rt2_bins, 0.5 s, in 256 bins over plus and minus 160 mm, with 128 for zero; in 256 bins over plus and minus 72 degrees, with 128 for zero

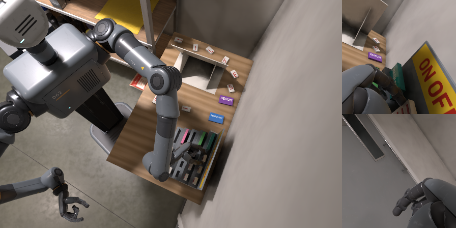R 420 -368 116, 87 44 -21, 47 -87 14, 23, tips 16 19 123, 26 74 125, 6 44 75, -13 40 67. L 640 166 216, 88 34 -35, 43 -88 22, 14, tips 17 -26 124, 25 -67 124, 6 -45 63, -14 -43 56. Base. Camera 614 0 1145, -21 22 -95, 72 69 0

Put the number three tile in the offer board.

0 128 128 128 128 128 128 192 128 128 128 128 128 128 128 128 128 128 128 128 128 128 121 127 127 128 255 128 128 128 128 128 128 128 128 128 128 128 128 128 128 128
